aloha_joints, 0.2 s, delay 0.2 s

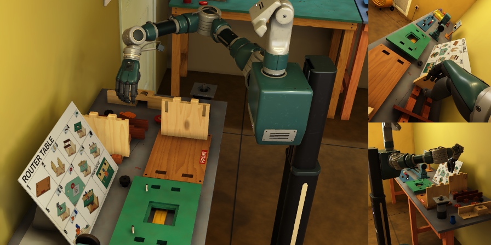R joints 111 61 -109 97 128 -65 -53, 510 -195 247, -1 -1 -100, 17 98 -1, 27, tips 15 26 125, 21 67 125, 4 68 125, -13 68 122, -28 70 109. Torso joints 690. Base. Camera 388 1389 1172, -4 -84 -55, -100 2 3
[1.941, 1.073, -1.904, 1.689, 2.239, -1.138, -0.926, 0.28, 0.015, 0.026, 0.125, 0.021, 0.067, 0.125, 0.004, 0.068, 0.125, -0.013, 0.068, 0.122, -0.028, 0.070, 0.109, 0.690, 0.000, 0.000, 0.000]

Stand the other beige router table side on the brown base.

[1.836, 0.778, -1.891, 1.308, 2.325, -1.131, -1.048, 0.28, 0.015, 0.026, 0.125, 0.021, 0.067, 0.125, 0.004, 0.067, 0.125, -0.012, 0.069, 0.122, -0.028, 0.070, 0.109, 0.690, 0.000, 0.000, 0.000]
